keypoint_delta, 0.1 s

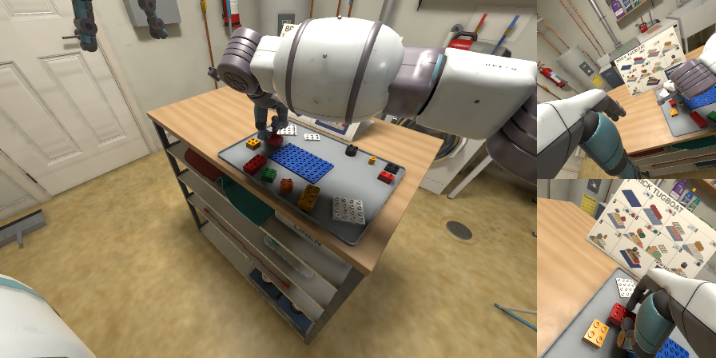R 11 325 532, 0 100 0, 63 0 78, 5, tips 24 40 133, 26 78 135, 8 54 84. L -267 64 466, 0 100 0, -48 0 -88, 119, tips 21 14 152, 30 -130 154, 6 -130 154. Camera 363, 0 69 73, 100 0 0

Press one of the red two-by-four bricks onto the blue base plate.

R521490475503500504498500495t501506496i501492497m500500496 L501500500
